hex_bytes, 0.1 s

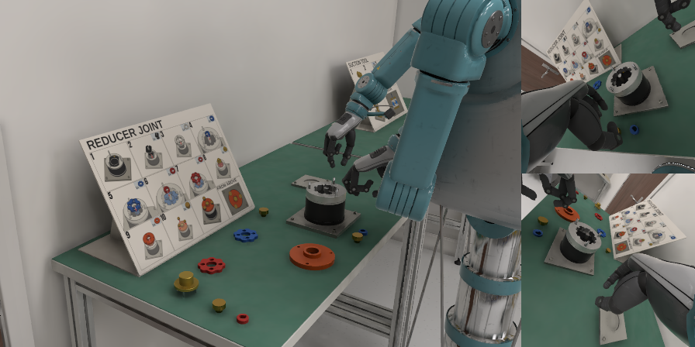R 228 485 1375, 0 100 0, -88 0 -47, 10, tips 16 29 124, 15 65 126, 7 43 74. L 262 492 1145, -3 100 0, 100 3 -7, 17, tips 17 -25 106, 17 -69 108, 6 -44 75. Base. Camera 589, 1 36 93, 100 -3 0

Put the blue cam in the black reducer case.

800800800800800800E3C8008008008008008008008008007E482187D8017EC734D45800800800800800800800800800800800800
